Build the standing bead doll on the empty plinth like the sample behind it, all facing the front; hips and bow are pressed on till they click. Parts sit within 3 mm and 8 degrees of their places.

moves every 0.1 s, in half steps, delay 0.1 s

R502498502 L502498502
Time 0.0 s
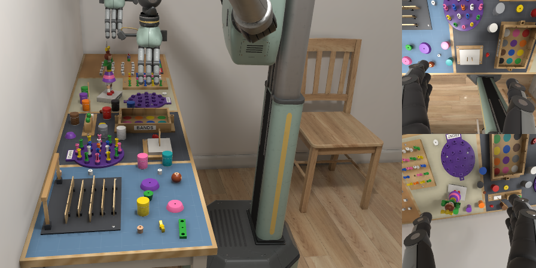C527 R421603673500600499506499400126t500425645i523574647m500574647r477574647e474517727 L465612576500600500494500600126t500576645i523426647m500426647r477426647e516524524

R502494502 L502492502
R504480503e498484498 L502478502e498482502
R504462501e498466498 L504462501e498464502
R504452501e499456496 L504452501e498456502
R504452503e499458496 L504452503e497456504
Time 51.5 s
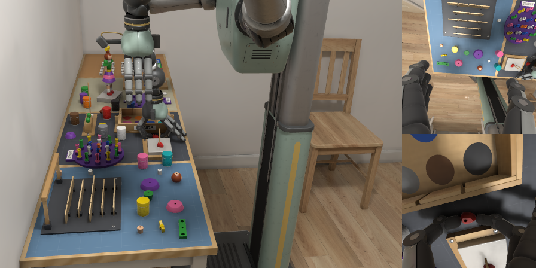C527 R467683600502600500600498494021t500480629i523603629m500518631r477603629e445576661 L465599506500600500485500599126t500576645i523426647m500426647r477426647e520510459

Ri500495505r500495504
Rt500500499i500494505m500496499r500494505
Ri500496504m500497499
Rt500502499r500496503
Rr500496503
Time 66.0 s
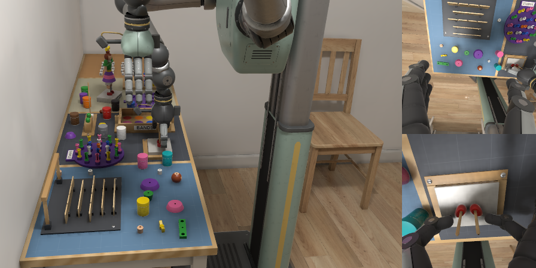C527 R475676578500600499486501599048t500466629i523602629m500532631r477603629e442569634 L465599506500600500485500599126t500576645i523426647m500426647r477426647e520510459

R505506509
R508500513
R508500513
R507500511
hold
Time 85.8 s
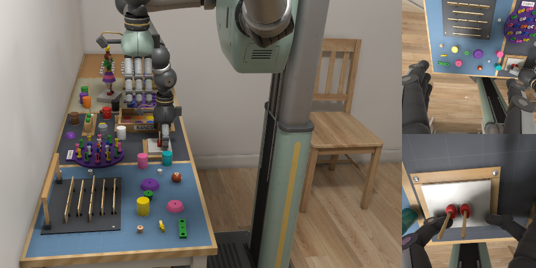C527 R476677582500600500486500599049t500466629i523602629m500532630r477603629e442569636 L465599506500600500485500599126t500576645i523426647m500426647r477426647e520510459

R499500492
R496500481
R501498476
R507498477
R510498483
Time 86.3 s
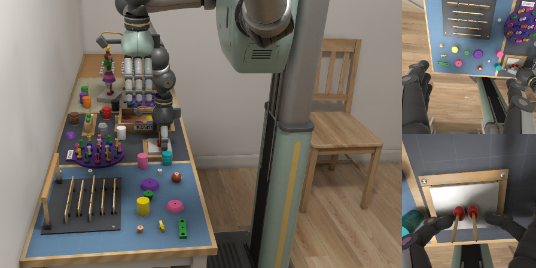C527 R475677577500600501486499599049t500466629i523602629m500532630r477603629e443570631 L465599505500600500485500599126t500576645i523426647m500426647r477426647e520510459

R510498489
R507500495
hold
hold
R500498502
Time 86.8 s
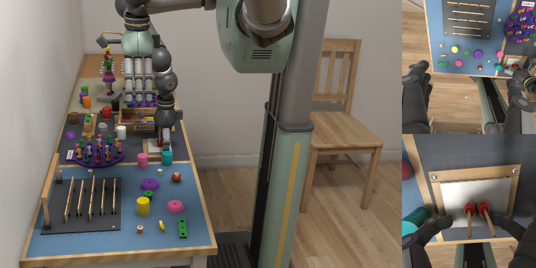C527 R477677575500600501486499599049t500466629i523602629m500532630r477603629e443570629 L465599506500600500485500599126t500576645i523426647m500426647r477426647e520510459

R492498513
R487498522
R491498519
hold
hold
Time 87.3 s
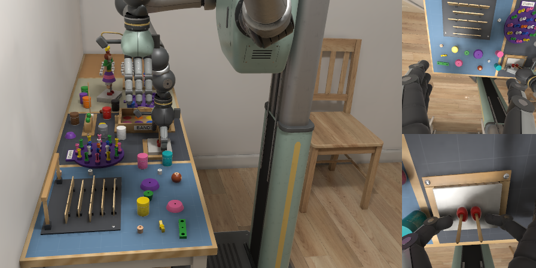C527 R474677578500600500486500599049t500466629i523602629m500532630r477603629e443570633 L465599506500600500485500599126t500576645i523426647m500426647r477426647e520510459

hold
R497500504
R493500509498502500500
R492500511
R494498511
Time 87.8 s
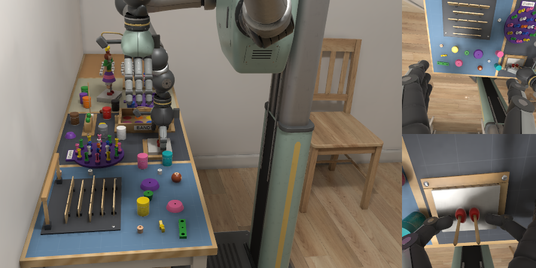C527 R473677579500600500487500599049t500466629i523602629m500532630r477603629e442569635 L465599506500600500485500599126t500576645i523426647m500426647r477426647e520510459

hold
Rt500501500
R498500502m500500501
R496500501
R496500501
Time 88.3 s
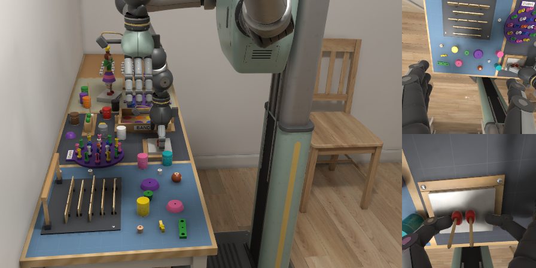C527 R472677580500600500486500599049t500466629i523602629m500532630r477603629e442569636 L465599505500600500485500599126t500576645i523426647m500426647r477426647e520510459

hold
R498498502
R500498502
R502500498
R505500495
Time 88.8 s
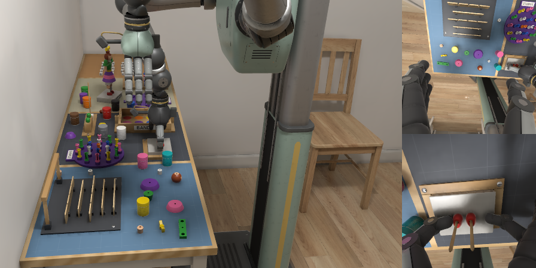C527 R472677580500600500486500599049t500466629i523602629m500532631r477603629e442569636 L465599506500600500485500599126t500576645i523426647m500426647r477426647e520510459

R511498495t500501500
R516498498
R517498506
R516498514
R510500517
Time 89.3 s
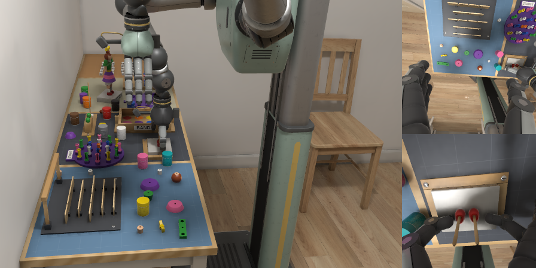C527 R475677580500600500486500599048t500467629i523602629m500532631r477603629e442570635 L465599505500600500485500599126t500576645i523426647m500426647r477426647e520510459

R506500515
R505500511
hold
R502498502
R500498500
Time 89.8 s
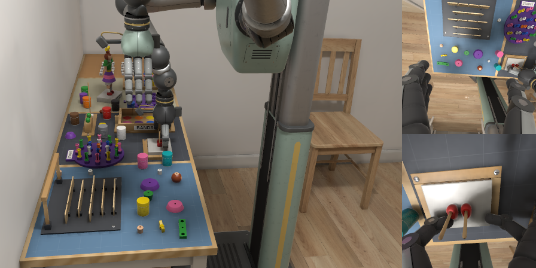C527 R476677582500600500486500599048t500467629i523602629m500532631r477603629e442570636 L465599506500600500485500599126t500576645i523426647m500426647r477426647e520510459

R497498490
R493498479
R496500483
hold
hold
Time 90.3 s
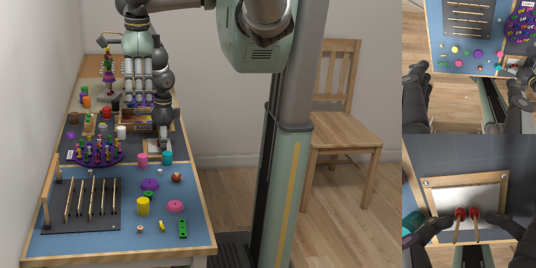C527 R474677578500600500486500599048t500467629i523602629m500532631r477603629e443570633 L465599505500600500485500599126t500576645i523426647m500426647r477426647e520510459

hold
R497498508
R492498511500498500500
R490498511
R493498509
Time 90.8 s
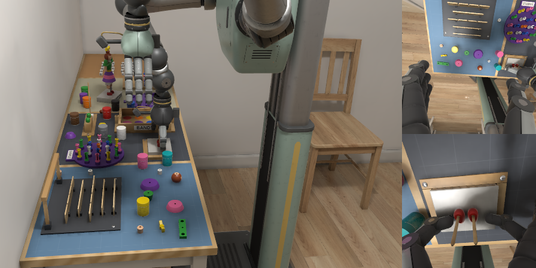C527 R473677580500600500486500599048t500467629i523602629m500532631r477603629e442569635 L465599506500600500485500599126t500576645i523426647m500426647r477426647e520510459

hold
Rt500500501
R499500504t500501500
R497500504t500501500
R495500503t500501500
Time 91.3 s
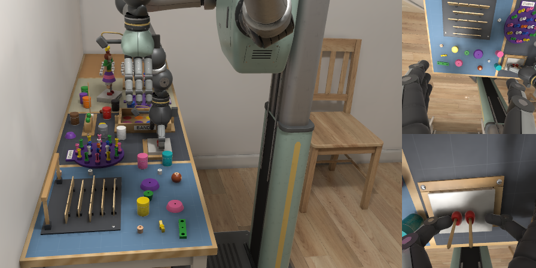C527 R472677580500600500485500599049t500466629i523602629m500532631r477603629e442569636 L465599505500600500485500599126t500576645i523426647m500426647r477426647e520510459

R495500503
hold
R500500502
R500498498
R503498496
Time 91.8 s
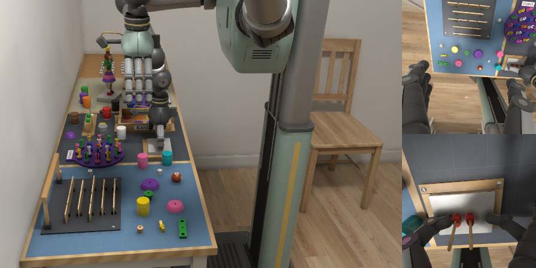C527 R471677579500600500485500599049t500466629i523602629m500532631r477603629e442569636 L465599506500600500485500599126t500576645i523426647m500426647r477426647e520510459

R513500494
R521500495
R517498496
hold
hold
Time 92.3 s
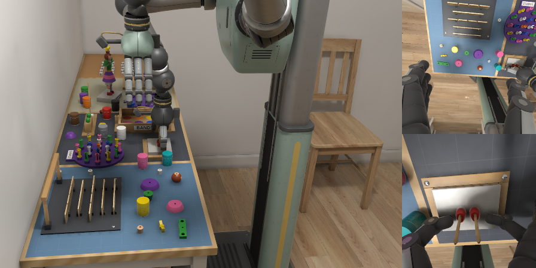C527 R474677578500600500486500599048t500466629i523602629m500532631r477603629e443570634 L465599505500600500485500599126t500576645i523426647m500426647r477426647e520510459

hold
R505500511
R508500517500502500500
R508500517
R506498513
R505498509
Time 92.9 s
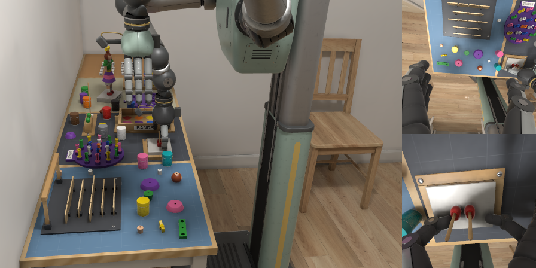C527 R476677581500600500486500599048t500466629i523602629m500532631r477603629e442570636 L465599506500600500485500599126t500576645i523426647m500426647r477426647e520510459

R503500506
R501500504
R500498500
R495498489
R493500481
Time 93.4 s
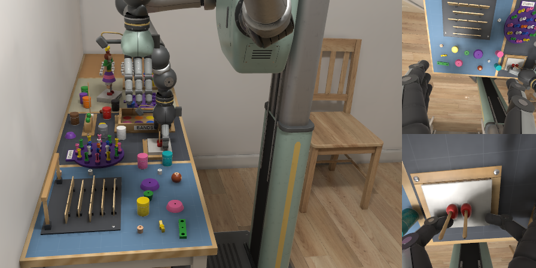C527 R475677581500600500486500599048t500466629i523602629m500532631r477603629e442570635 L465599506500600500485500599126t500576645i523426647m500426647r477426647e520510459

R496500485
hold
R502498500
hold
hold
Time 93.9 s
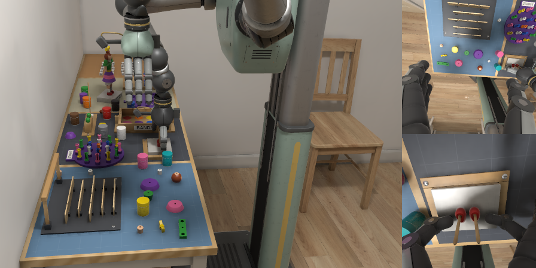C527 R474677578500600500486500599048t500466629i523602629m500532631r477603629e443570634 L465599506500600500485500599126t500576645i523426647m500426647r477426647e520510459

R495498505
R491498509
R493498509
R495498509
hold
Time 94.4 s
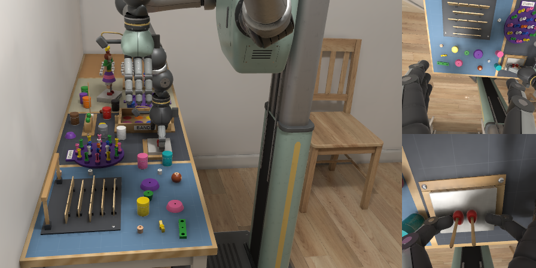C527 R473677580500600500486500599048t500466629i523602629m500532631r477603629e442569636 L465599506500600500485500599126t500576645i523426647m500426647r477426647e520510459

R499500504500498502500
R499500504
R499500504500500500500
R497500504
hold
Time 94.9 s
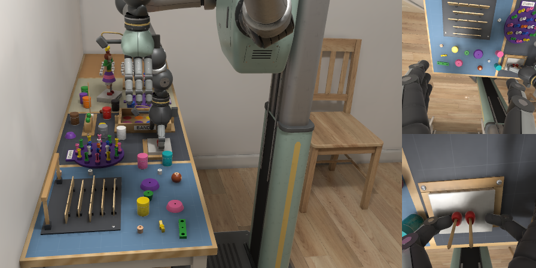C527 R472677580500600500486500599049t500465629i523602629m500532631r477603629e442569636 L465599505500600500485500599126t500576645i523426647m500426647r477426647e520510459

hold
R500498502
R500498498
R503500496
R513500494t500502499
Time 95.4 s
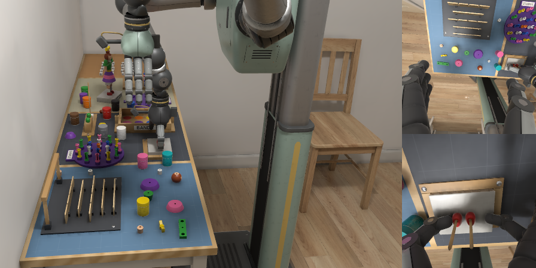C527 R472677579499600500486500599049t500466629i523602629m500532631r477603629e442569636 L465599506500600500485500599126t500576645i523426647m500426647r477426647e520510459

R519498495t500501499e502500484
R517498496e499496490
hold
hold
hold
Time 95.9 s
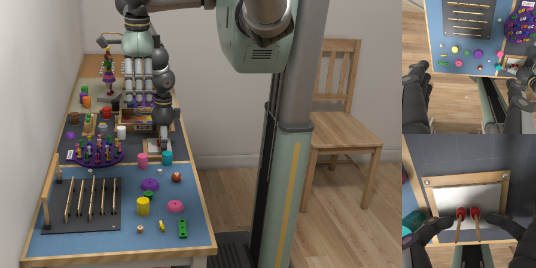C527 R475677578500600500486500599048t500467629i523602629m500532631r477603629e443569633 L465599505500600500485500599126t500576645i523426647m500426647r477426647e520510459

R503500510
R506500515
R506500515
R506498513
R505498509
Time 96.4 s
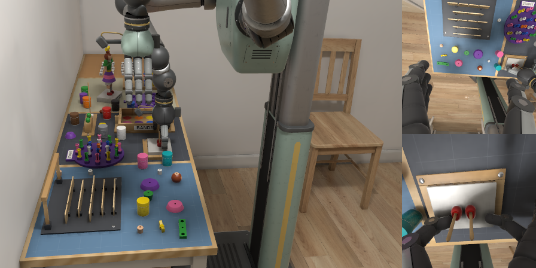C527 R475677581500600500486500599048t500467629i523602629m500532631r477603629e442569635 L465599506500600500485500599126t500576645i523426647m500426647r477426647e520510459

hold
R502500502
R502500500
R497498492
R492498483
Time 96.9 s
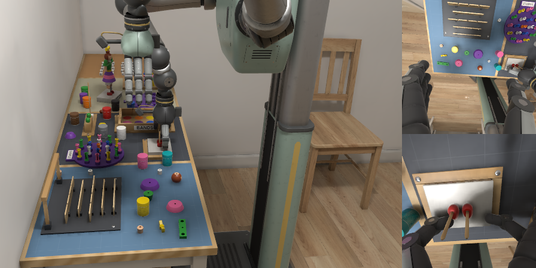C527 R475677580500600500486500599048t500467629i523602629m500532631r477603629e442569635 L465599506500600500485500599126t500576645i523426647m500426647r477426647e520510459

R494498487
R499500496
hold
hold
R502478502t500499501 L496516497500496500500
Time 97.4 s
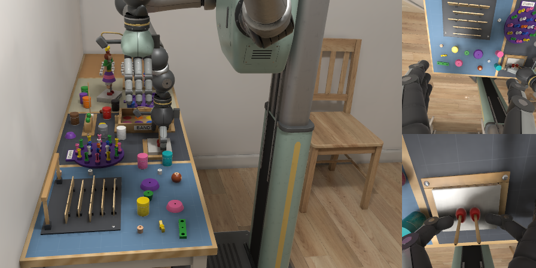C527 R474677578500600500486500599048t500467629i523602629m500532631r477603629e443569633 L465599506500600500485500599126t500576645i523426647m500426647r477426647e520510459

R502456502 L487540490500492500500
R500436502 L476568483500488500500
R502426500500504500500 L467590475500484500500
R502438488500514500500 L462604471500480500500e452564485
R504458472502528500500e504458470 L458612468500478502500e450586481
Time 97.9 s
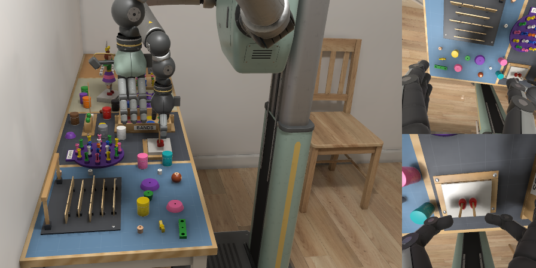C527 R474661577499600500490500600049t500466629i523602629m500532631r477603629e442559634 L458619500501600500473500596126t500576645i523426647m500426647r477426647e511521456

R504478452502548498500e508466445 L458620466500476502500e452592485
R505498436502564498500e510496439 L458618464500476502500e457588492
R504512426502576498500 L462606469500480502500e464588495
R505520422502584498500e518524428 L467592475500482502500
R505526420502586498500e524516425 L476566483498486502500
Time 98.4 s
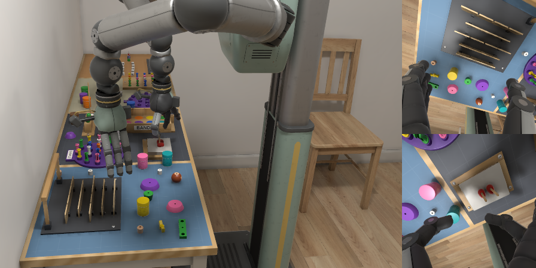C527 R475661559502600502551497586049t500466629i523602629m500532631r477603629e445558617 L446650491502600501454500589126t500576645i523426647m500426647r477426647e500543454

R507530422502582498500 L485542492498492502500e483532506
R505528430502574500500 L494518497500496502500e494524501
R504526440500564500500
R504520454498548500500 L502498502
R504514472498532500500 L501498504
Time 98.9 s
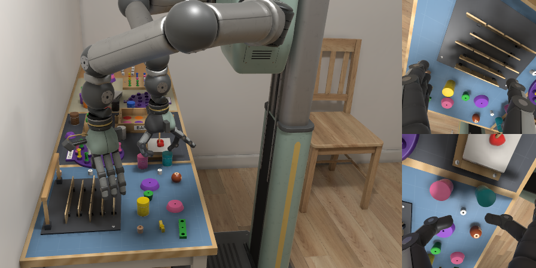C527 R476669542505600502591495541049t500466629i523602629m500532631r477603629e452568603 L444656489501600500450500587126t500576645i523426647m500426647r477426647e498548455

R502506488500516500500
hold
hold
hold
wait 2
L503496505
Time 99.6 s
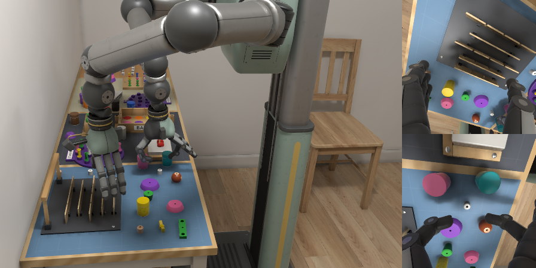C527 R476670539505600502595495531049t500466629i523602629m500532631r477603629e453569601 L444656489501600500450500587126t500576645i523426647m500426647r477426647e498548455

hold
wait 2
Rt500503500m500497500
Rt500507500m500493500
Rt500510500m500490500
Rt500510499m500489499
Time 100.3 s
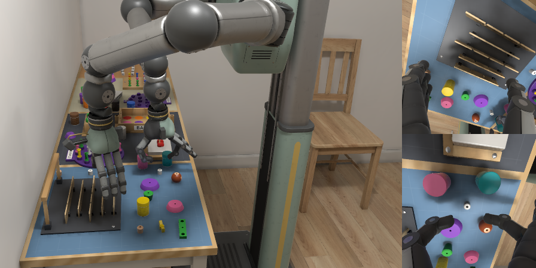C527 R476670539505600502595495531036t500472630i523602629m500525631r477603629e453569602 L444656489501600500450500587126t500576645i523426647m500426647r477426647e498547455

Rt500506499m500495499
Rm500496500
hold
R502500502t500502500
R502514502t500502500
R500530502498498500500t500501499i500499501m500495498r500498501
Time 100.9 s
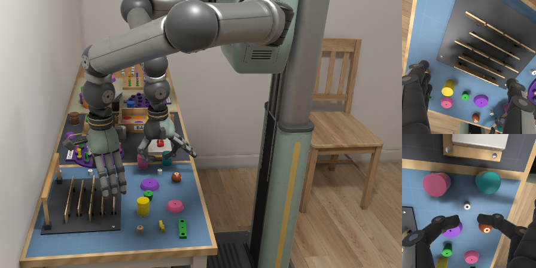C527 R476671539505600502595495531025t500477629i523602629m500520631r477603629e453570601 L444656489501600500450500587126t500576645i523426647m500426647r477426647e498547455

R500540502t500500499i500501500m500499500r500499500
R502544502t500501499m500498499
R502538502t500501501m500502501r500501499
R502526500t500501501r500500501
R502512502r500501500
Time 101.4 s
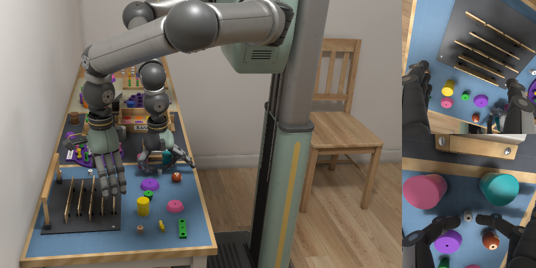C527 R476681539505600501595495532022t500478629i523603629m500518630r477602629e455576601 L444656489501600500450500587126t500576645i523426647m500426647r477426647e498547455

hold
hold
Rt500502500m500498500
Rt500505500m500495500
R502498500t500505500
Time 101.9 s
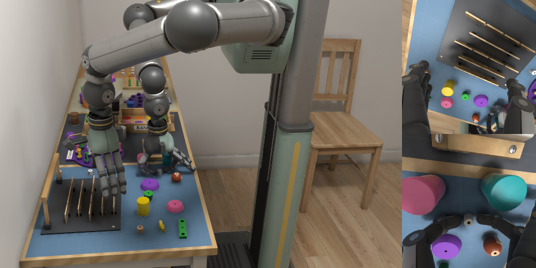C527 R476682539505600501595495532018t500481629i523603629m500517631r477601630e455576601 L444656489501600500450500587126t500576645i523426647m500426647r477426647e498547455

Rt500505500m500495500
Rm500495500
Rt500503500m500495500
Rt500499500m500499500
Rt500500498i500498502m500497498r500500499
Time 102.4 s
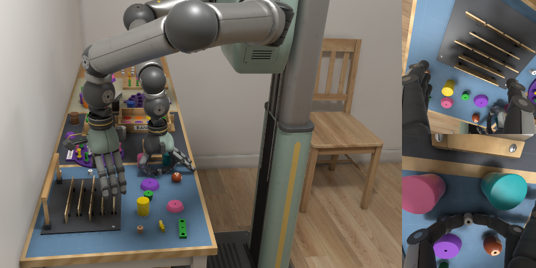C527 R476682539505600501595495532011t500484630i523603629m500513631r477601630e455576601 L444656489501600500450500587126t500576645i523426647m500426647r477426647e498547455

Rt500502497i500495504m500494496r500497502
Ri500494505r500494505
Rt500504498i500494505r500493505
Ri500494505r500495504
Ri500494505r500496502
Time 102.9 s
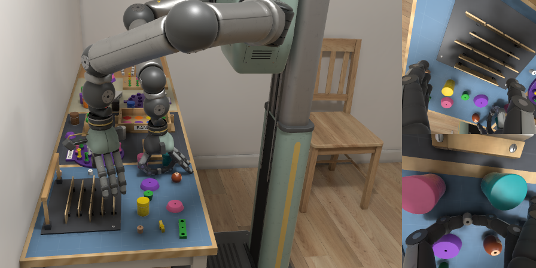C527 R476682539505600501595495532009t500484628i523596634m500511629r477591638e455576601 L444656489501600500450500587126t500576645i523426647m500426647r477426647e498547455

Ri500493505r500498501
hold
R502496502t500504499r500494504
R502480502i500496503r500493504
R501462506i500495503
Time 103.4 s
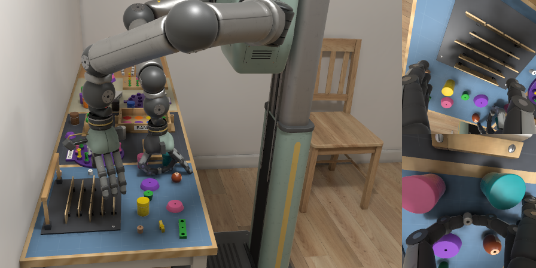C527 R476681539505600501595495532009t500485628i523590639m500511630r477587641e454575601 L444656489501600500450500587126t500576645i523426647m500426647r477426647e498547455

R499444522
R498434542i500499500m500495498r500497501
R494432572i500498501r500497502e465456562
R493436598i500497501r500496502e461432575
R491448614e464432590
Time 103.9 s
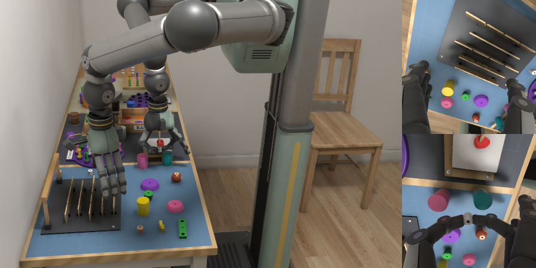C527 R474663556505600500595495532009t500485628i523584643m500511630r477581644e446563615 L444656489501600500450500587126t500576645i523426647m500426647r477426647e498547455

R492460616i500496502r500499500e472456601
R492474606i500496502r500499500e481474596
R494490592
R497504564i500497501r500498501
R499514536
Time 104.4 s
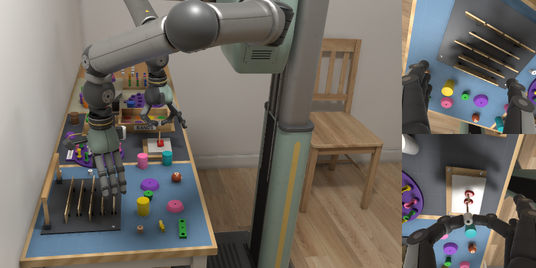C527 R472659580505600500595495532009t500485628i523579645m500511630r477578645e441556638 L444656490501600500450500587126t500576645i523426647m500426647r477426647e498548455

R500510516502502500500
R501502504
hold
hold
R502500502
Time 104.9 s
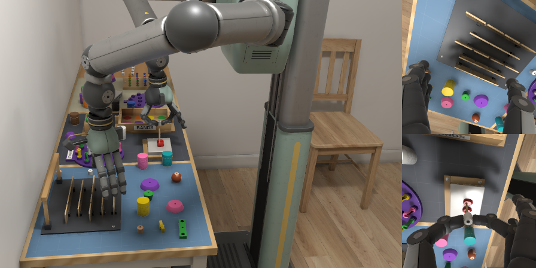C527 R472660581505600501595495531009t500485628i523578645m500511630r477577645e441557639 L444656489501600500450500587126t500576645i523426647m500426647r477426647e498548455

R502504500
R502506498
R502508498
R502508498
R502508498
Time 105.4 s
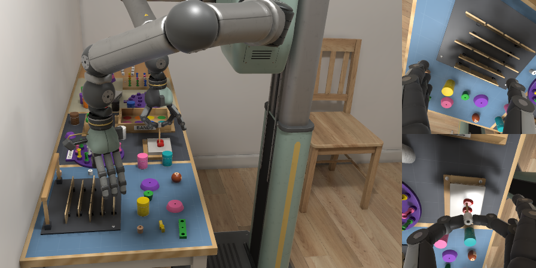C527 R472662580505600501595495531009t500485628i523578645m500511630r477577645e441558638 L444656489501600500450500587126t500576645i523426647m500426647r477426647e498548455

R502506500
R502506502
R501506504
R502506502
R502506502
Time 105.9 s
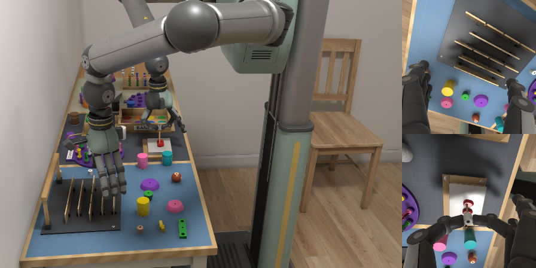C527 R472664580505600501595495531009t500485628i523578645m500511630r477577645e441560638 L444656489501600500450500587126t500576645i523426647m500426647r477426647e498548455

hold
hold
hold
R502512502
R502524500498500498500
R502532500
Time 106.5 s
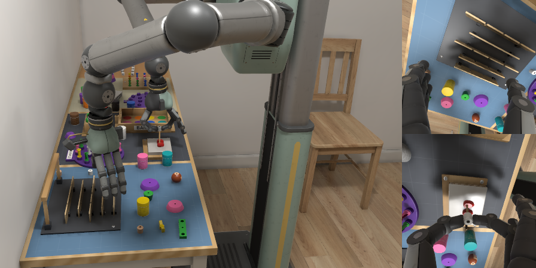C527 R472667580505600501595495531009t500485628i523578645m500511630r477577645e441562638 L444656489501600500450500587126t500576645i523426647m500426647r477426647e498548455

R502532502
R502526502
R502516500
R502508502
hold
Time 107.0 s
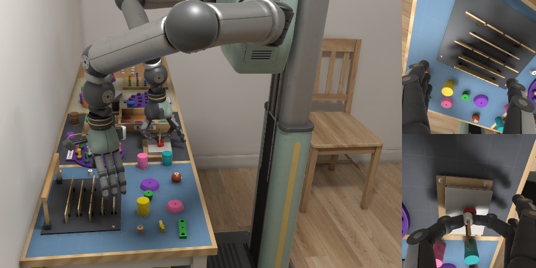C527 R472674580506600501595494531009t500485628i523578645m500511630r477577645e442567638 L444656489501600500450500587126t500576645i523426647m500426647r477426647e498548455

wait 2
Li500498499r500498499
Li500491496r500491496
Li500483491r500483491
Li500481489r500481489
Li500480487r500480487
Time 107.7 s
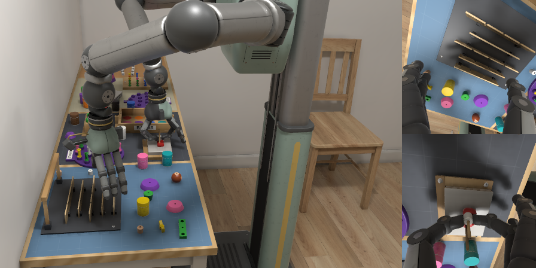C527 R472674580506600501595494531009t500485628i523578645m500511630r477577645e442567638 L444656489501600500450500587126t500576645i523410638m500426647r477410638e498548455

Li500485489r500485489
R502498500
hold
hold
Rt500501499m500497499 L505498509500496500500t500496500m500504500
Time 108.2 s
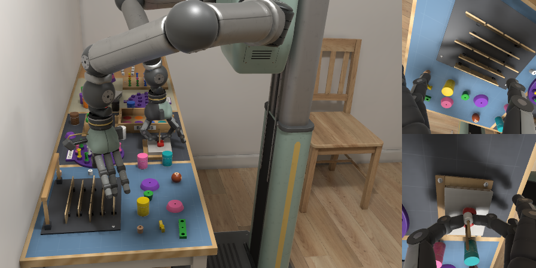C527 R472674580506600501595494531009t500485628i523578645m500511630r477577645e442567638 L444656489501600500450500587126t500576645i523398629m500426647r477398629e498548455

Rt500500499m500499500 L508500513500492500500t500493500m500507500
Rt500499500m500501500 L508502515500490500500t500490500m500510500
Rt500499500 L508502515498490500500t500489500m500510500
Rt500499500m500501499 L508502515498490500500t500490500m500511500
Rt500498500m500501500 L508502515500488500500t500492500m500511500
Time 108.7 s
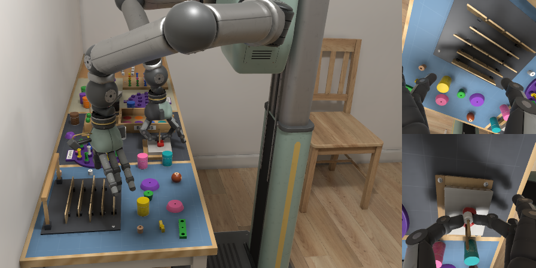C527 R472674580506600500595494531011t500484628i523578645m500513630r477577645e442567638 L446657493501600500443501582106t500563646i523398629m500439647r477398629e497548455

Rt500495500i500502499m500505500r500502499 L507504519500486500500t500494500m500511500
R502496502t500495500i500512494m500506500r500513493 L509504525500482500500t500495500m500511500
R502482502i500514492m500506500r500516491 L508506529498478500500t500494499m500511498
R501466504i500514492r500516491 L508506531498478500500t500493499m500511494
R501448504i500513491r500513491 L508506531500478500500t500492499m500511490
